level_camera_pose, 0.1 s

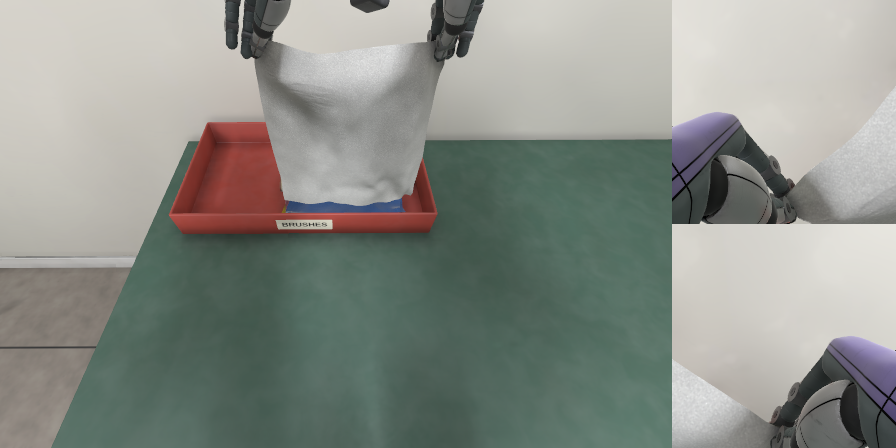R 124 161 375, 0 97 26, 0 -26 97, 0, tips 13 46 123, 22 52 126, 2 49 125, -12 47 122. L -95 161 375, -37 90 24, 0 26 -97, 0, tips 15 -50 123, 23 -54 127, 5 -44 124, -13 -47 121. Base. Head 0 54. Camera 550, 0 81 59, 100 0 0
R531540344500597526500474597000t500500500i500500500m500500500r500500500 L476540344463590524500526403000t500500500i500500500m500500500r500500500 B500500500 E500500

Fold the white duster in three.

R531540345501597526500474597000t507535479i496473487m503490494 L476540345t505469479i496526487m501508494r500499500 E499500
